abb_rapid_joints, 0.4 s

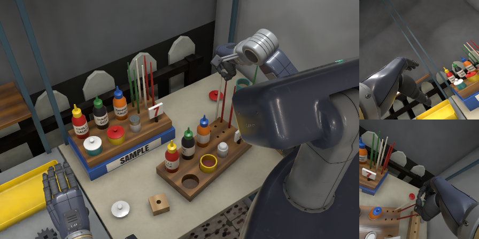R joints 87 51 -58 114 36 -91 26, 427 -457 268, 9 -5 -99, 86 -50 10, 0, tips 18 37 106, 20 51 108, 6 44 69, -10 40 61, -20 38 55. L joints -46 -10 41 111 82 -24 -71, 507 79 254, 75 -43 -50, -43 25 -87, 96, tips 15 12 123, 21 -106 124, 4 -106 125, -13 -107 122, -28 -104 102. Torso joints 640. Base. Camera 2 336 1070, 39 -54 -75, -81 -59 0
T_ROB_R: MoveAbsJ [86.5,51.5,-58.0,114.0,36.3,-91.4,26.3], vmax, fine, tool0;
T_ROB_R: g_MoveTo 0.0;
T_ROB_R: Set_thumb [17.7,37.0,105.9];
T_ROB_R: Set_index [19.9,51.4,108.0];
T_ROB_R: Set_middle [6.0,43.5,68.5];
T_ROB_R: Set_ring [-9.5,39.9,61.4];
T_ROB_R: Set_little [-20.2,38.3,54.9];
T_ROB_L: MoveAbsJ [-46.2,-9.5,41.4,111.5,81.8,-24.0,-71.0], vmax, fine, tool0;
T_ROB_L: g_MoveTo 96.0;
T_ROB_L: Set_thumb [15.0,12.0,123.1];
T_ROB_L: Set_index [21.1,-105.7,124.2];
T_ROB_L: Set_middle [4.0,-106.3,125.3];
T_ROB_L: Set_ring [-12.5,-106.9,121.6];
T_ROB_L: Set_little [-28.1,-104.4,102.2];
Set_torso [639.8];
Set_base [0.0,0.0,0.0];

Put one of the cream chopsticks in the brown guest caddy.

T_ROB_R: MoveAbsJ [89.5,46.2,-61.9,113.6,32.4,-87.1,23.9], vmax, fine, tool0;
T_ROB_R: Set_thumb [18.3,41.8,103.8];
T_ROB_R: Set_index [20.3,46.8,105.3];
T_ROB_R: Set_middle [6.0,43.5,69.0];
T_ROB_R: Set_ring [-9.7,40.2,61.6];
T_ROB_R: Set_little [-19.6,38.3,54.6];
T_ROB_L: MoveAbsJ [-46.2,-9.5,41.4,111.5,81.7,-24.0,-70.9], vmax, fine, tool0;
T_ROB_L: Set_middle [4.0,-106.2,125.3];
Set_base [-0.1,-0.1,0.0];
